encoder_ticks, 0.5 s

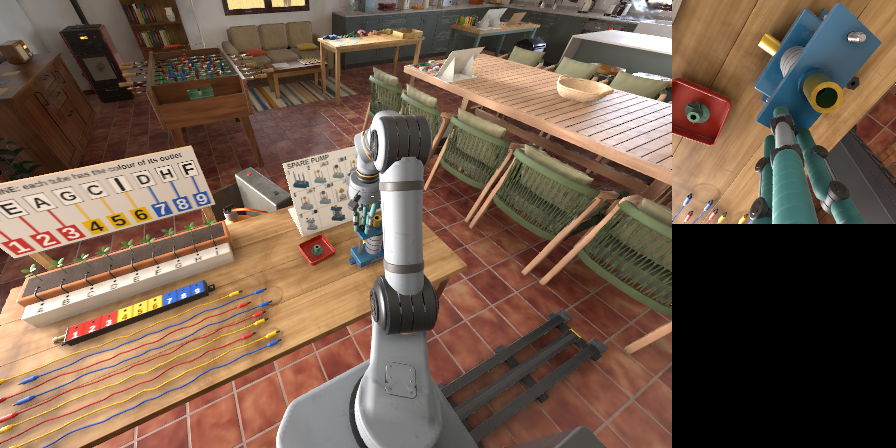R joints 36 -16 28 99 -17 62 -24, 539 -220 176, 0 0 -100, -22 -98 0, 26. Torso joints 789. Camera 13 134 807, 64 -31 -70, -44 -90 0
2455,1870,2370,3170,1857,2755,1772,26,789

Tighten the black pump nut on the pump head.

2353,2017,2365,3181,1860,2749,2501,22,789
